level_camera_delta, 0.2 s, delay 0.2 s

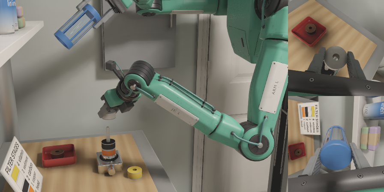R -153 38 927, -68 64 -37, -56 -77 -30, 56. L -118 343 998, -50 68 54, 73 -1 69, 44. Camera 1387, 0 28 96, 100 1 0

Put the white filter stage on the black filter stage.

R500500501500500500490 L496513483499497500496
